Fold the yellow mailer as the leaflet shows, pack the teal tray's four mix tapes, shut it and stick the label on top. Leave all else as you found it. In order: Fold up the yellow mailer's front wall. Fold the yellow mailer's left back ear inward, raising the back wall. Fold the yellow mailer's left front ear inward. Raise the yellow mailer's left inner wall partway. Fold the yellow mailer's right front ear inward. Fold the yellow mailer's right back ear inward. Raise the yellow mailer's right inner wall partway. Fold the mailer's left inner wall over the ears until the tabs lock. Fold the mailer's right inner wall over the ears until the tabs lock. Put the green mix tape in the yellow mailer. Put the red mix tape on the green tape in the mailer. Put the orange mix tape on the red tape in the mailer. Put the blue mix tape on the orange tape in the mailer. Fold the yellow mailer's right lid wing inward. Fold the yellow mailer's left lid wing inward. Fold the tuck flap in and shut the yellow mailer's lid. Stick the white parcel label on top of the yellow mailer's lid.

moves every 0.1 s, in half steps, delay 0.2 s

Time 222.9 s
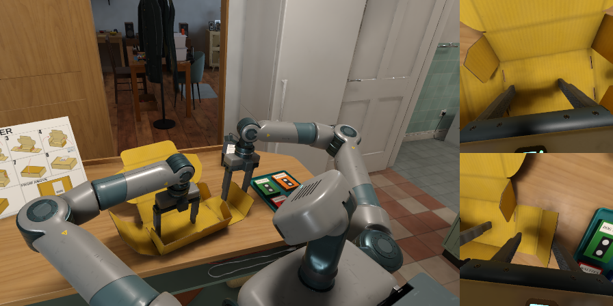C529 R512671469486599491582517555078e605615481 L463681437490598515583500556116e405619373

R513524510
R507520505
R500510500498500500500
hold
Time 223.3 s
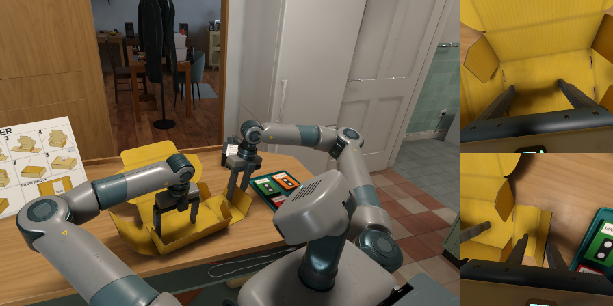C529 R514674470483598489581520554044e609617481 L463681437490598515583500556116e405619373

hold
R498502498500500500480
hold
hold
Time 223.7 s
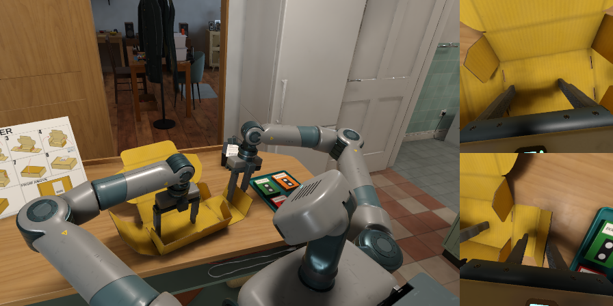C529 R514675470483598488581521554039e609618481 L463681437490598515583500556116e405619373

hold
R498500498500500500476
hold
hold
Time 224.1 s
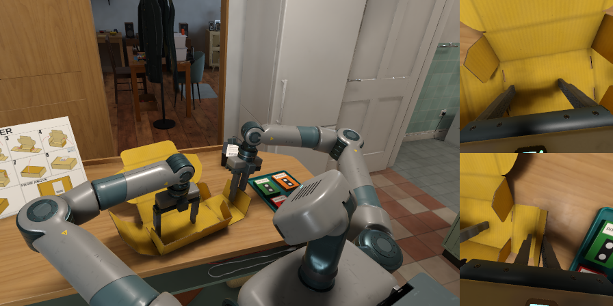C529 R514675470483598488581521554010e609618481 L463681437490598515583500556116e405619373

hold
R498498498
R496486497
R494474497e496482497
R489458493
R484450488
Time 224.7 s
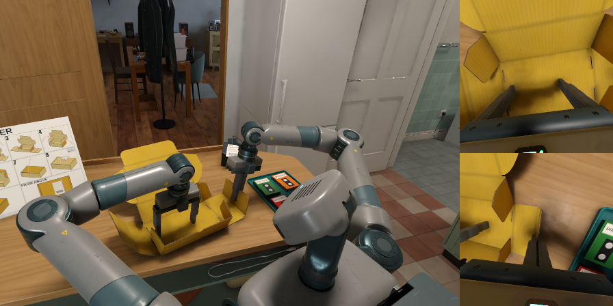C529 R514674470483598488581521555002e609618481 L463681437490598515583500556116e405619373

R475444481501502496500
R467444476505502493500
R458450471507502489500
R451456468508500487500
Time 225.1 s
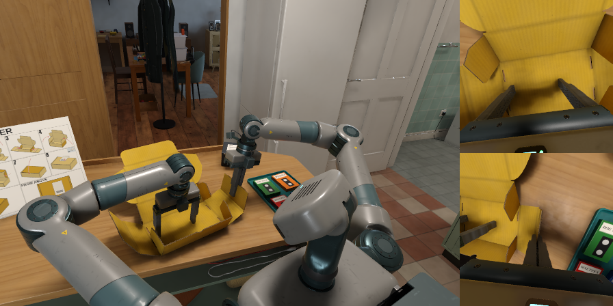C529 R512667469483598489581520555002e606613480 L463681437490598515583500556116e405619373

R449466466508500487500e417452481
R451476466508500487500
R456486470509502489500
R460492475507502489500
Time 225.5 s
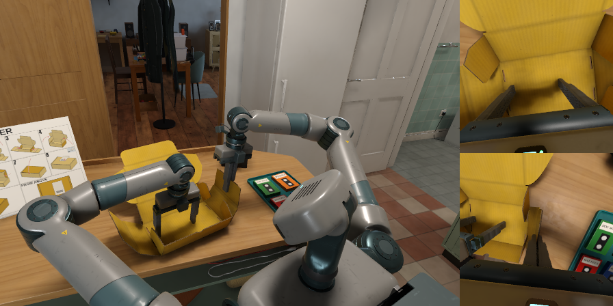C529 R505659464490599494583512555002e594605478 L463681437490598515583500556116e405619373

R474496483
R485500490
hold
hold
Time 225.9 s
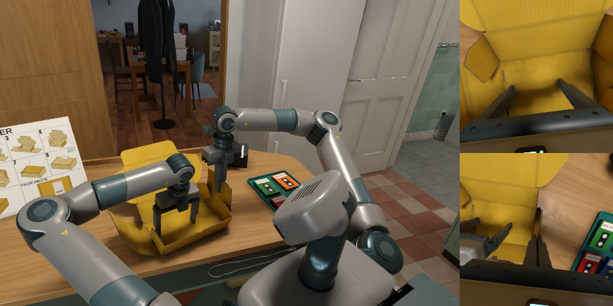C529 R498657460497600498583503556002e583600475 L463681437490598515583500556116e405619373

R498502500
hold
R505502505498500502500
R516504512495500507500
R529510522490502515500
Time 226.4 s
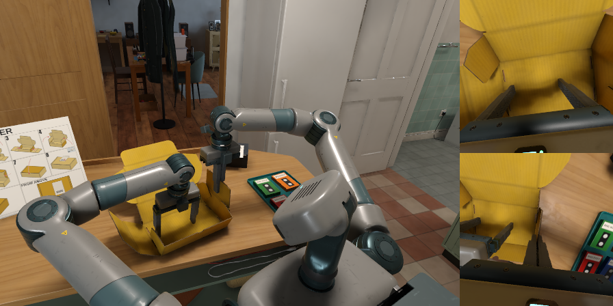C529 R498657459497600498583503556002e582600475 L463681437490598515583500556116e405619373

R542514531485502522500
R549520536478502531500
R551526537475502538500
R544526530475502536500e623576516
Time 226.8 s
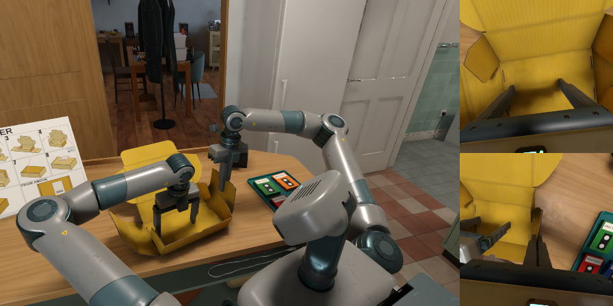C529 R503658463489599493582513555002e590604477 L463681437490598515583500556116e405619373

R531520522481502527500
R520498515490502515500
R520468515
R524434517500500498526
